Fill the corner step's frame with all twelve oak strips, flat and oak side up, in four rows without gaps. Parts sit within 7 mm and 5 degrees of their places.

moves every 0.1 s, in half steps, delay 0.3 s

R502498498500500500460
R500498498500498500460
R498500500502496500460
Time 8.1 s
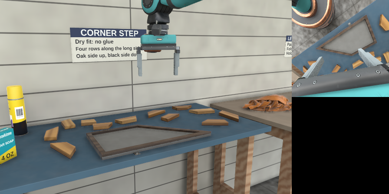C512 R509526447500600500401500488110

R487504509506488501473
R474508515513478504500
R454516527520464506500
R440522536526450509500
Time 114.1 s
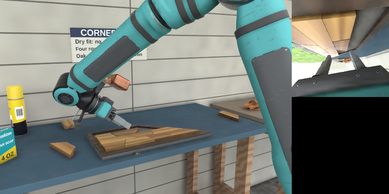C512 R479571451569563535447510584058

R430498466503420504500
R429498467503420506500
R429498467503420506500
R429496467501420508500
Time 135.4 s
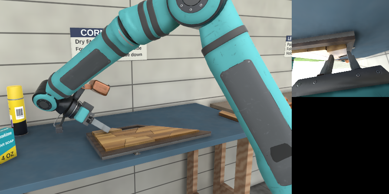C512 R462577457573561529456511589042

R502498498500500500516
hold
hold
R502496500
R504496497
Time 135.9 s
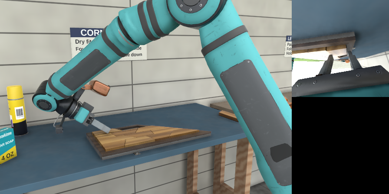C512 R462577457573561529456511589056

R505496493
R506498491
R506498491
R505496493
hold
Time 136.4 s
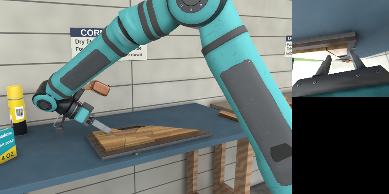C512 R462577457573561529456511589058

R501492496
R502488498
R504478497
R506466499
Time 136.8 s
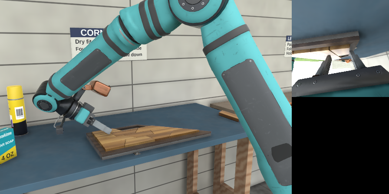C512 R463577455573561529456511589058

R513460506500494500500
R529458513500484500500
R551466523500466502500
R576474534502446502500
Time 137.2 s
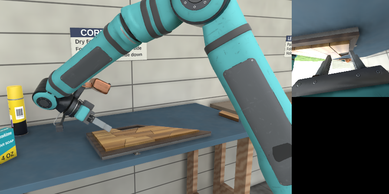C512 R463574455574561529456511589058

R596484545503430504500
R607492551501422504500
R612496554499418506500
R614498554495418507500
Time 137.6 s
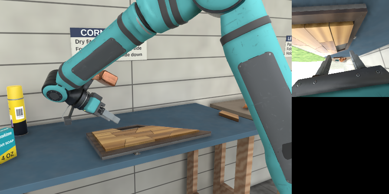C512 R471568459566562543440511579058

R614498552489424508500
R611498548483432507500
R607498547479440508500
R600500544477452506500
